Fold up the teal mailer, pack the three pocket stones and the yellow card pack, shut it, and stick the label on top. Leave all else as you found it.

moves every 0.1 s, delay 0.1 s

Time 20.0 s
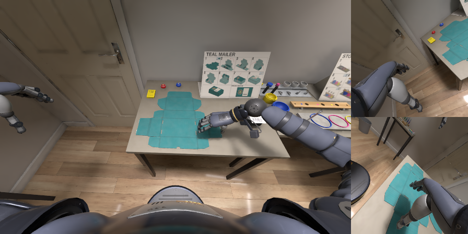C553 R542628326489599506401489503096t515488623i521606624m504606625r487607622l472604602e624577268 L387568309500600500500500400096t515512623i521394624m504394625r487393622l472396602e361572230 E500553

R501499494496500501500
R500499497498500501500
hold
hold
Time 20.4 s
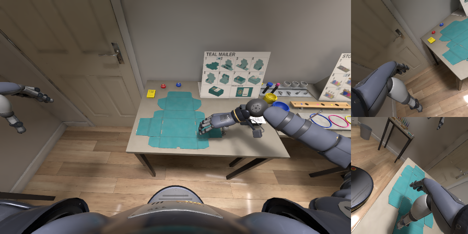C553 R542627324488599500401488503096t515488623i521606624m504606625r487607622l472604602e624577267 L387568309500600500500500400096t515512623i521394624m504394625r487393622l472396602e361572230 E500553

hold
Li499500500m500504500
Li498500500m500524497r500516501l500505502
Li496500500m501551480r500544493l502529507
Li495500500m502555456r502562465l506558491
Lm502534457r503548448l507558463
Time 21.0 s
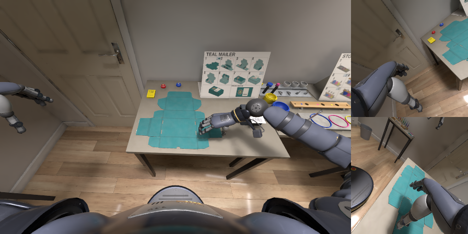C553 R542627324488599501401488503096t515488623i521606624m504606625r487607622l472604602e624577267 L387568309500600500500500400089t515512623i519394624m504421621r487413622l472405606e361572230 E500553

Lm501512473r502520457l505533455
Lr501504481l501507467
Lm500501495r500500496l500500489
Lr500500498l501500498
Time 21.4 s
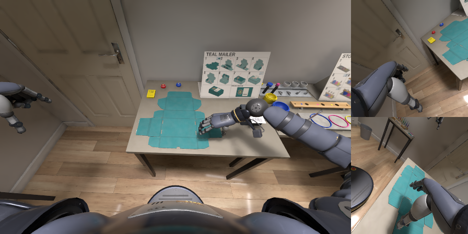C553 R542627324488599501401488503096t515488623i521606624m504606625r487607622l472604602e624577267 L387568309500600500500500400071t515512623i515396624m506456578r490460571l478461565e361572230 E500553

Ri499500500m500496500 Lr500500496l500500497
Ri498500500m500476497r500484501l500495502 Lr500500498l500500498
Ri496500500m501449480r500456492l502471507 Lr500500498l500500498
Ri495500500m502445456r502438465l506442491 Lr500500498
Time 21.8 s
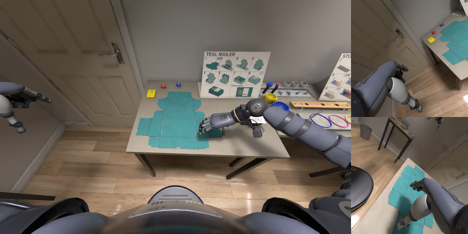C553 R542627324488599501401488503096t515488623i521606624m504604625r487606622l472604602e624577267 L387568309500600500500500400071t515512623i515396624m506456575r490460568l479461561e361572230 E500553

Rm502466456r503452448l507442463
Rm501488473r502478457l505467455 Lr500500499
Rl501493467
Rm500499495r500500495l500500489
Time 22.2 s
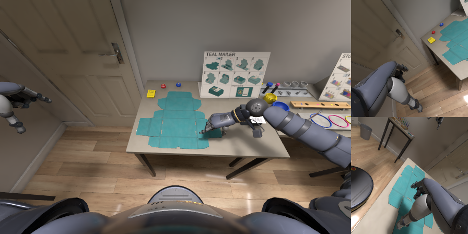C553 R542627324488599501401488503072t515488623i515604624m506545579r490540574l479538574e624577267 L387568309500600500500500400071t515512623i515396624m506456575r490460566l479461560e361572230 E500553

Rr500500498l501500498
Rr500500498l501500498 Le501504504
Rl500501497 Le502509508
Rl500500498 Le503512511
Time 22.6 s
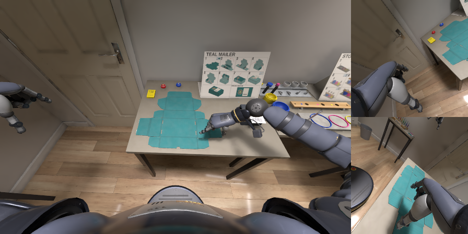C553 R542627324488599501401488503071t515488623i515604624m506544574r490539568l479539562e624577267 L387568309500600500500500400071t515512623i515396624m506456575r490460566l479461560e361573231 E500553

Rr500501499l500500499 Le504513514
Le504513514
Rr500501499 Le504512514
Le505513515
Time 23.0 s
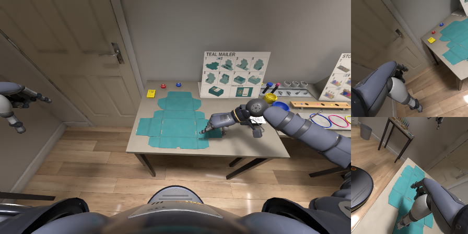C553 R542627324488599501401488503071t515488623i515604624m506544574r490540567l479539560e624577267 L387568309500600500500500400071t515512623i515396624m506456575r490460566l479461560e363578236 E500553

R500501500t500507501i500493501 L507503502500503500500t500493501i500507501
R500504500t500512501i500488501 L523509505501510499500t500488501i500512501
R499506499t500513501i500489500 L536514508501516499500t500487501i500511500
R499506499t500511498 L541516509501518499500t500489498
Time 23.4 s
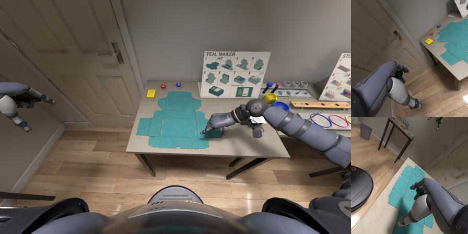C553 R542628324488599501401488503061t515494624i515596627m506544574r490540566l479539560e624577267 L391570310501600500494500400061t515506624i515404627m506456575r490460566l479461560e364582240 E500553

R499506500t500511492i500492489 L541517509501518499500t500489492i500508489
R498506500t500513483i500488482 L540517509501518499500t500487483i500512482
R498506499t501510485i501489484 L540517509502519498500t501490485i501511484
R499506499t500511490i501491492 L541516509502519498500t501490490i501509492
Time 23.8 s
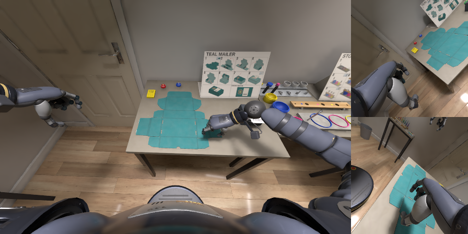C553 R542630324488599501401488503037t516511617i515582616m506544574r490540566l479539560e624578267 L409577314502600501468501405037t516489617i515418616m506456575r490460566l479461560e364581242 E500553

R500507499t501511496i501490498 L541516509501518498500t501489496i501510498
R500507500t500502499i500498499 L541516509501518498500t499498499i500502499m500500499
R499506500t500506498i501493497m500500498r500500498l500500498 L540517509502518498500t500493498i501507497m500500497r500499498l500499498
R499506500t500501500i500498500m500499500r500500499l501500500 L540516510502518498500t500499500i500502500m500501500r500499500l500499500e507507528
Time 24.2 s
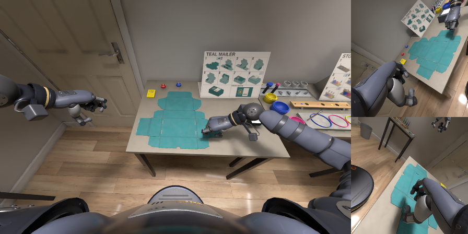C553 R541633323488599500401488503020t517522607i517571608m506544574r490540566l479539560e623579267 L426584318504600501443503418020t517478607i517429608m506456575r490460566l479461560e362575247 E500553

R499506500m500500501r500500501l500500501 L540516510502518498500m500500501e516524535
R499506500t501500500i500501501m500500501r500500501l500500501 L541516510501518498500t501500500i500499501r500500501l500500501
R500506500t501505498i501494498m500500499r500500499l500500499 L540518510501518498500t501495498i501506498m500500499r500500499l500500499
R500506500t500501500i500499500m501500500r500500499l501500500 L538520509502518499500t500499500i500501500m501500500r500501500l500501500
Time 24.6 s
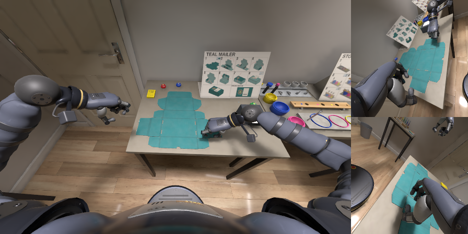C553 R541636323488599501401488503018t517524606i517569608m506544574r490540566l479539560e623581267 L443592322507600502424506436018t517476606i517431608m506456574r490459566l478460560e368582261 E500553

R499506499t500502500i500497500m500500499l501500500 L534525508502518499500t500498500i500503500m500500499
R499506499t500499501i500503501m500500501r500500501l500500501 L528532506501518498500t500501501i500497501m500500501
R500506500 L520537504501518498500
R500506500 L511541502501517499500
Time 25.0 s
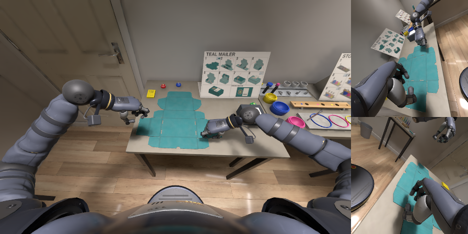C553 R541639323488599500401488503013t517526606i517566607m506543573r490540566l479539559e622582267 L458602325509600501409508459013t517474606i517434607m506456574r490460566l478461560e378592271 E500553

R500506500 L505543502502517499500
R500506500 L501544501502518498500
R500506500 L500544500501518498500
R500506500 L499544500501518499500
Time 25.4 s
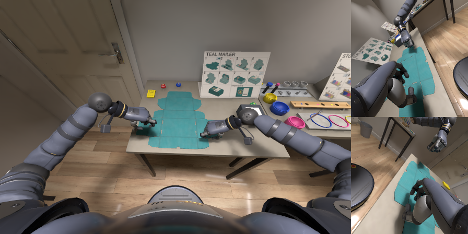C553 R541641323488599501401488503015t517526606i518569607m506543574r490540566l478539560e622583267 L461618326510599501402510481015t517474606i518431607m506457574r490460566l478461560e382599269 E500553

R500506500 L499544500502514500500
R500506500 L500544500501507500500
R499509499 L500540499
R499514499 L500530500
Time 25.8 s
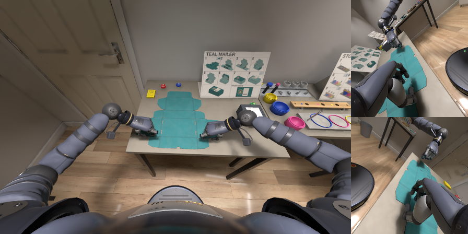C553 R541644323488599501401488503015t517526606i518569607m506543574r490540566l478539560e621584267 L461640326512599499401512503015t517474606i518431607m506457574r490460566l478461560e386604267 E500553

R500516500 L500520500
R501513500 L500512500
R500508500 L500508500
R500504500
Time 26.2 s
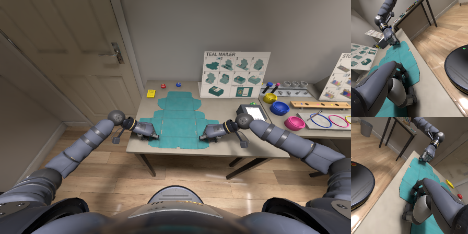C553 R541649323488599500401488503015t517526606i518569607m506543574r490540566l478539560e620586267 L461649326512599499401512503015t517474606i518431607m506457574r490460566l478461560e388607266 E500553

Rt500499501 Lt500501501
hold
hold
R496502500499501500500 L503502501
R493502501t500498502 L506501502t500502502
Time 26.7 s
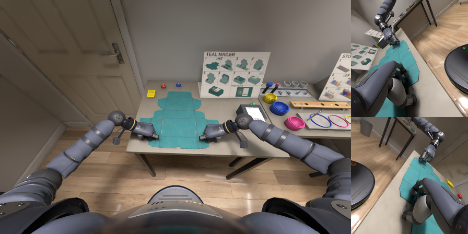C553 R541650324488599501401488503015t517526605i518569607m506543574r490540566l478539560e620587267 L461650327512599500401512503015t517474605i518431607m506457574r490460566l478461560e388607266 E500553

R491502501 L508501501
R493501501 L507501501
R495499500t500499502 L505499500
R497496500 L503496500500501499500
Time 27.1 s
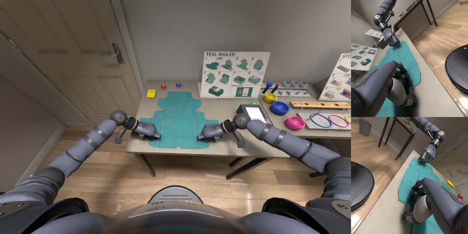C553 R538650324488599500401488505017t517525606i518569607m506543574r490540566l478539560e619587268 L463650327511599500401511503017t517476606i518431607m506457574r490460566l478461560e389607267 E500553

R497493500 L503492500
R497489500t500502499 L503488500t499498500
R495485500 L505485499t499497499
R492483500t500504498 L508483499
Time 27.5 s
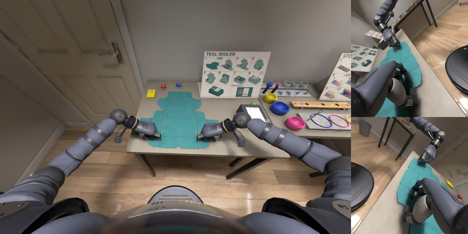C553 R537647323488599500401488504019t517522609i518569607m506543574r490540566l478539560e619587268 L464647327512599500401512504019t517478608i518431607m506457574r490460566l478461560e389607267 E500553

R488481500 L512481499t500495497
R484481500t500506497 L516481499t500494497
R480484500t500507497 L520484499t500493497
R477488501t500507497 L523488499t500493498
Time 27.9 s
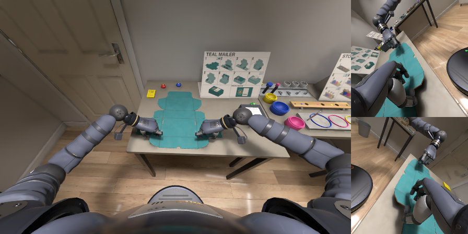C553 R534640324488599500401488505020t517522608i518569607m506543574r490540566l478539560e619585271 L467640327512599500401512504019t517478607i518431607m506457574r490460566l478461560e390606270 E500553

R474492501t500507498 L526492499t500493498
R474496502t500505499 L527496499t500495500
R475500501 L525499499t501498501
R477503501500500501500t500500501 L522503499500500499500t501501502
